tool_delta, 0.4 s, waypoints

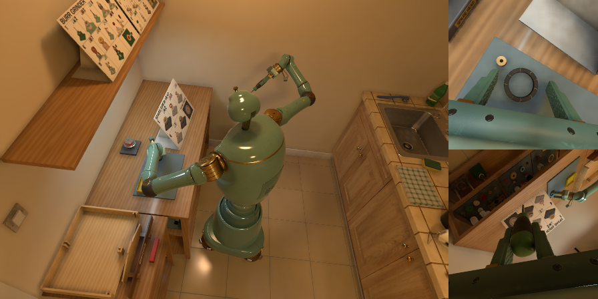R 327 1060 1460, -69 67 -28, -12 -49 -86, 29. L -330 1384 1069, -11 87 49, 97 0 23, 78. Camera 2195, 6 77 64, 100 -7 0

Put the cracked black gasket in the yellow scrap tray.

R500500500500500500471 L493500511500500500500
